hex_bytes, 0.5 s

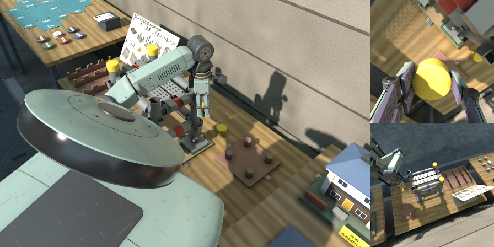R 74 759 875, 10 100 -1, 11 0 99, 49. Base. Camera 1770, 0 69 72, 100 0 0

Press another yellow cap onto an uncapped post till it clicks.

898B233AF800800800AB4800800800
